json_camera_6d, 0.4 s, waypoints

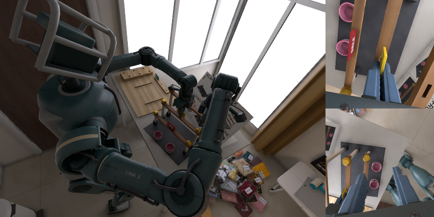R 162 72 611, -7 67 74, -46 64 -62, 41. L 101 23 877, -7 67 74, 74 -46 49, 3. Base. Camera 869, 8 -67 -74
{"right": {"position": [0.162, 0.072, 0.611], "rotation": [0.887, 0.383, -0.260, -0.457, 0.641, -0.616], "gripper": 0.041}, "left": {"position": [0.101, 0.023, 0.877], "rotation": [-0.667, -0.582, 0.465, 0.741, -0.459, 0.490], "gripper": 0.003}, "base": [0.000, 0.000, 0.000]}

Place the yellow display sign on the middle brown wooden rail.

{"right": {"position": [0.162, 0.072, 0.611], "rotation": [0.887, 0.383, -0.260, -0.457, 0.641, -0.616], "gripper": 0.041}, "left": {"position": [0.100, 0.027, 0.883], "rotation": [-0.667, -0.582, 0.464, 0.741, -0.459, 0.490], "gripper": 0.000}, "base": [0.000, 0.000, 0.000]}
